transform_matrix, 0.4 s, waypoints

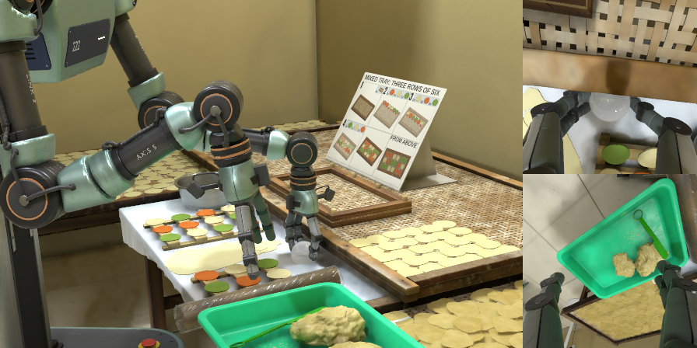R 452 -260 229, 20 0 -98, 0 100 0, 126, tips 0 -75 146, 12 74 147, -12 74 147. L 490 260 27, -1 1 -100, 56 -83 -1, 53, tips 0 36 146, 12 -33 147, -12 -34 147. Base. Camera 595 -1328 653, -12 96 -27, 99 11 -5
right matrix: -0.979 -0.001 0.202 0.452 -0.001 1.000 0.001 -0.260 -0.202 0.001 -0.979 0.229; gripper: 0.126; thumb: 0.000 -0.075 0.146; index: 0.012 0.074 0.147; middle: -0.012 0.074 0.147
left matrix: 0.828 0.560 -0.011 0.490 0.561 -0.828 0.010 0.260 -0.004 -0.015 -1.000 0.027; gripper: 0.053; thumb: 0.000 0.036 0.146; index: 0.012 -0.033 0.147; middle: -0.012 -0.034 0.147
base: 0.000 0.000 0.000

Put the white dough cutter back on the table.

right matrix: -0.981 -0.001 0.194 0.453 -0.001 1.000 0.000 -0.259 -0.194 0.000 -0.981 0.228
left matrix: 0.831 0.556 -0.009 0.467 0.556 -0.831 0.013 0.266 0.000 -0.016 -1.000 0.038; gripper: 0.034; thumb: 0.000 0.012 0.138; index: 0.012 -0.016 0.143; middle: -0.012 -0.016 0.143
base: 0.000 0.000 -0.001
